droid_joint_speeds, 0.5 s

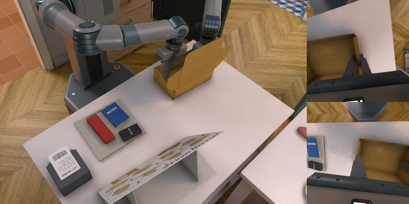R joints 107 12 -101 82 105 -94 77, 632 -32 91, -3 -14 -99, 16 98 -14, 0. L joints 100 32 -101 87 99 -85 45, 671 184 28, 0 -1 -100, 16 99 -1, 20. Torso joints 553. Base. Camera 1187 -676 1021, -42 43 -80, 69 72 3

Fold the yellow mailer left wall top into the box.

[0.00, 0.00, 0.00, 0.01, 0.00, 0.00, 0.01, 1.00, 0.00, 0.00, 0.00, -0.01, 0.01, -0.01, -0.01, 0.96, 0.002, 0.000, 0.000, 0.000]
